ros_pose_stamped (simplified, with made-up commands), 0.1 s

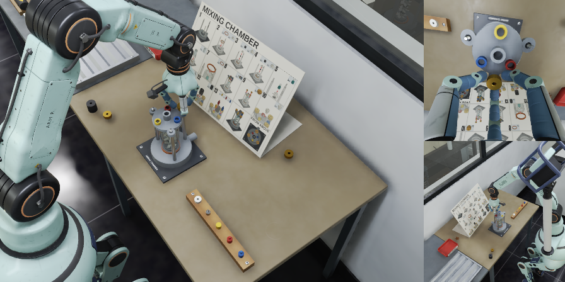R 425 104 187, 0 0 -100, 39 92 0, 31, tips 0 -23 146, 20 11 147, -20 12 147. Base. Camera -9 -684 1235, 33 49 -81, 82 -57 -1
pose: {position: {x: 0.4251, y: 0.1039, z: 0.1870}, orientation: {x: -0.201, y: -0.980, z: -0.001, w: 0.002}}
gripper: {position: 0.0307}
thumb: {thumb_x: 0.0000, thumb_y: -0.0233, thumb_z: 0.1463}
index: {index_x: 0.0204, index_y: 0.0112, index_z: 0.1467}
middle: {middle_x: -0.0200, middle_y: 0.0122, middle_z: 0.1469}
base: {forward: 0.0000, left: 0.0000, turn_left: 0.000}

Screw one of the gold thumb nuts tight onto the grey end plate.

pose: {position: {x: 0.4251, y: 0.1039, z: 0.1871}, orientation: {x: 0.037, y: -0.999, z: 0.000, w: 0.002}}
gripper: {position: 0.0308}
thumb: {thumb_x: 0.0000, thumb_y: -0.0234, thumb_z: 0.1471}
index: {index_x: 0.0205, index_y: 0.0112, index_z: 0.1467}
middle: {middle_x: -0.0201, middle_y: 0.0125, middle_z: 0.1469}
base: {forward: -0.0001, left: -0.0002, turn_left: 0.000}
